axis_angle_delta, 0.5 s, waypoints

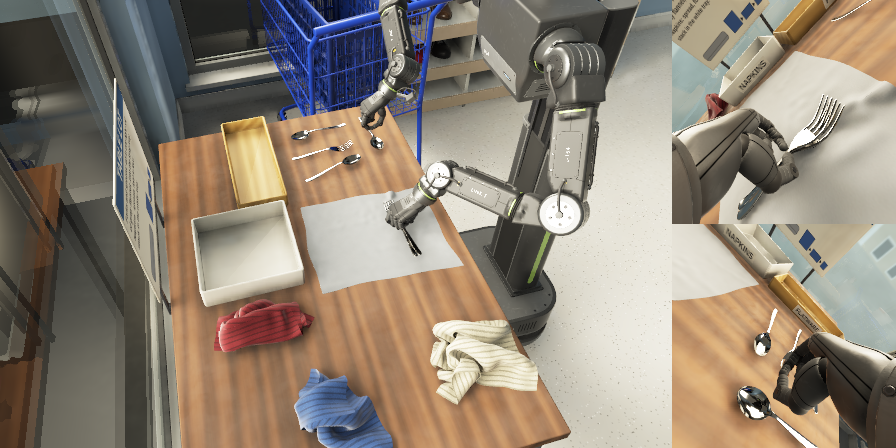R 391 -179 877, 0 0 -100, 100 7 0, 0, tips 14 33 90, 16 42 91, 6 37 54, -8 36 48, -19 35 43. L 415 160 810, 0 0 -100, -100 4 0, 1, tips 16 -29 90, 16 -47 92, 6 -38 54, -8 -35 49, -18 -34 44. Base. Camera 791 1087 1906, -14 -66 -74, -97 25 -3

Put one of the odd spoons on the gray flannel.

right position: 0.1 0.0 0.0; rotation: -0.65 0.25 0.72 0.7; gripper: 0.1; thumb: 0.1 0.4 -0.2; index: 0.1 -0.4 -0.2; middle: 0.0 0.0 0.0; ring: 0.0 0.0 0.0; little: 0.1 -0.1 0.1
left position: 0.0 0.0 0.1; gripper: 0.8; thumb: -0.1 0.4 0.0; index: -0.1 -0.7 0.0; middle: 0.0 0.1 0.7; ring: 0.0 0.1 0.4; little: 0.0 0.2 0.5
base: 0.0 0.0 0.0
